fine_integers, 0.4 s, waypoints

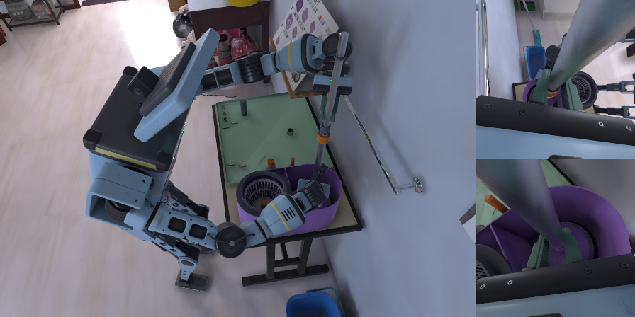R 627 54 908, 10 70 -70, 99 -15 -1, 24. L 629 61 1257, -6 -71 -70, -100 7 1, 20. Base. Camera 511 -683 1959, -15 62 -77, 99 14 -7
62652,5371,90760,-19066,-16311,-7902,2393,62914,6127,125722,16807,-18021,6986,1992,0,0,0

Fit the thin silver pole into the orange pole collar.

62639,5308,90715,-19047,-16328,-7879,65,62876,6052,125456,16438,-18221,6832,3292,-8,-2,0
